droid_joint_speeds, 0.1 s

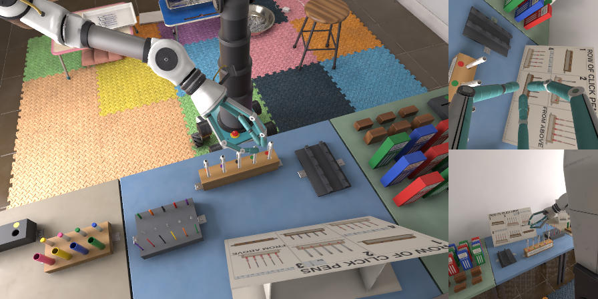R joints 13 75 -52 134 12 -30 101, 508 -188 975, 65 45 -61, 76 -44 48, 15, tips 0 -14 200, 12 7 200, -12 7 200. Torso joints 447. Camera 827 -406 1556, -50 20 -84, 43 90 -4

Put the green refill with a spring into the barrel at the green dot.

[0.93, 0.03, -0.20, -0.24, 2.14, -0.52, -2.23, 0.91, 0.000, 0.000, 0.000, 0.000, 0.000, 0.000, 0.000, 0.000, 0.000, 0.000]
